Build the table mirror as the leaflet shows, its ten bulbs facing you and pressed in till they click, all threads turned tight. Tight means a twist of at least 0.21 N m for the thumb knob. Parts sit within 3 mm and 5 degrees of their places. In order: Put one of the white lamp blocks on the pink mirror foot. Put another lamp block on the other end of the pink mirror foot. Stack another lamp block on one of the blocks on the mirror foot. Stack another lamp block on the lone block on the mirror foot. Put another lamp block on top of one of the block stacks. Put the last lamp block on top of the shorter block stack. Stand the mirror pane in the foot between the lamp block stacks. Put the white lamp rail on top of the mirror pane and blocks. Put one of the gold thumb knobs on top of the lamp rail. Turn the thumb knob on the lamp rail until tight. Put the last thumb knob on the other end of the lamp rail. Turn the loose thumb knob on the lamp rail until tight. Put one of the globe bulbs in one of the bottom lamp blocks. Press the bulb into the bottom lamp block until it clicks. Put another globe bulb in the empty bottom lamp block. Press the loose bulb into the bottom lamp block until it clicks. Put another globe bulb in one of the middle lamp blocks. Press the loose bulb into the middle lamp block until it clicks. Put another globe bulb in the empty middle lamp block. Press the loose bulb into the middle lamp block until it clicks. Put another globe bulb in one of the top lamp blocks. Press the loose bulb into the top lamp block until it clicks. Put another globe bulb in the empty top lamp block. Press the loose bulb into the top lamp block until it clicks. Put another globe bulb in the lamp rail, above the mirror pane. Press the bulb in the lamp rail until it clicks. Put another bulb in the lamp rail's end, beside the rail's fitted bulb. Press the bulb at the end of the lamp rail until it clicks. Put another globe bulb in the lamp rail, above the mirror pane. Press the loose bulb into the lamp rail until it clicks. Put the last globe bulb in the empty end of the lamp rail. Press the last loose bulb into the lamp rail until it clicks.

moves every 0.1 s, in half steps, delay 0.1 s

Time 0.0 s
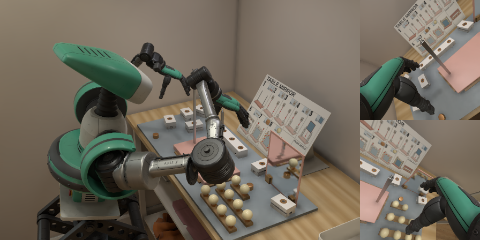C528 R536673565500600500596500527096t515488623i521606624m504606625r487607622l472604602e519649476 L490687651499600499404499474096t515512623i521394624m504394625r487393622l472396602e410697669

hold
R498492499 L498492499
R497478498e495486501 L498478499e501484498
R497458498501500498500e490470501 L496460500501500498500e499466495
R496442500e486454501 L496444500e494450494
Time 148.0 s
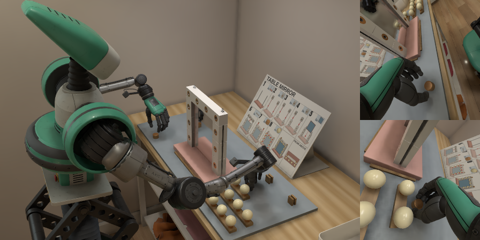C528 R561741569499600501491499600023t515527625i521566625m504565625r488563622l472566610e501691494 L466734663500600500430500571042t515482625i521425625m504424625r487424622l473422609e377686649

Rt500508498i500498499m500500499
Rt501514497i500497499m500500499
R500492500t501512497m500498499
R500476500t501508498i500495499m500496499r500499500
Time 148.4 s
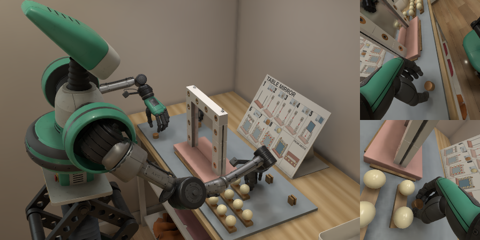C528 R561741569499600501491499600022t515529624i521566625m504566625r488561622l472563609e501691494 L466734663500600500430500571042t515482625i521425625m504424625r487424622l473422609e377686649

R498450504t500505499
R497424507500498500500
R493402514500496500500
R488386521500494500500i500496499m500497500
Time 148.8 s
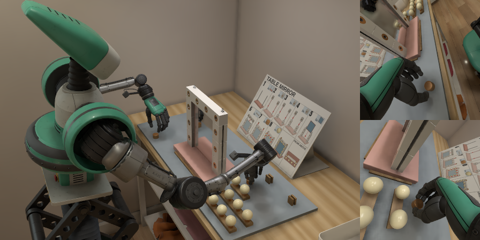C528 R561730570499600501491499600022t515528624i521565625m504565625r488560622l472563609e503688493 L466734663500600500430500571042t515482625i521425625m504424625r487424622l473422609e377686649

R484380524500494500500
R484376524500494500500t501508498
R484378524500492500500
R482378525499492502500
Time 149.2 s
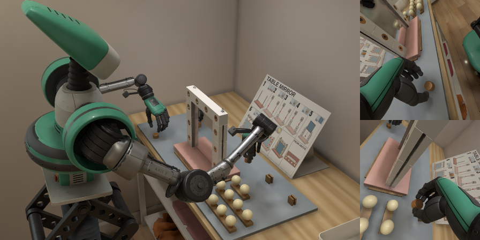C528 R558706574500600501486499599022t515528624i521565625m504565626r488560622l472563609e507681496 L466734663500600500430500571042t515482625i521425625m504424625r487424622l473422609e377686649

R478380527499490502500
R474380527500490500500
R464384529500486500500
R453388529500484500500
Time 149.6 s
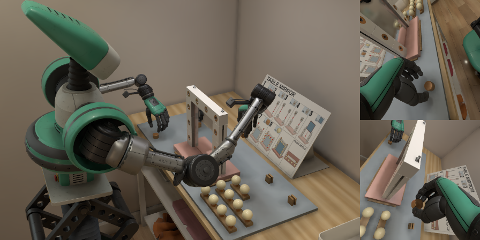C528 R553682580500600501479499598022t516529624i521565625m504565626r488560622l472563609e512671503 L466734663500600500430500571042t515482625i521425625m504424625r487424622l473422609e377686649

R438400533500478500500
R423412537500474500500e508456535
R427442534498476499500e508464521
R448478522498482499500
